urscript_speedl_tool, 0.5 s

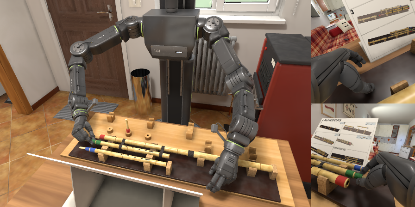R -280 574 574, 57 68 -46, -22 -41 -88, 3, tips 12 28 105, 13 49 107, 6 38 55, -9 36 49, -18 34 45. L 157 596 399, -39 92 0, 27 12 96, 52, tips 13 -7 104, 20 -71 105, 5 -71 105, -8 -34 55, -18 -33 50. Base. Camera 632, -3 57 82, 100 4 0

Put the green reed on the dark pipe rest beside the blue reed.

speedl(in_tool([0.001, 0.001, 0.001, 0.00, 0.00, 0.00]), a=5) # right
rq_move(240) # right
set_thumb([-0.002, -0.024, 0.006]) # right
set_index([-0.005, 0.026, 0.008]) # right
set_middle([0.000, 0.000, 0.000]) # right
set_ring([0.000, 0.000, 0.000]) # right
set_little([0.000, 0.000, 0.000]) # right
speedl(in_tool([0.000, 0.000, 0.000, 0.00, 0.00, 0.00]), a=5) # left
rq_move(88) # left
set_thumb([-0.001, -0.002, 0.001]) # left
set_index([0.000, 0.000, 0.000]) # left
set_middle([0.000, 0.000, 0.000]) # left
set_ring([0.000, 0.000, 0.000]) # left
set_little([0.000, 0.000, 0.000]) # left
set_base([0.000, 0.000, 0.000])
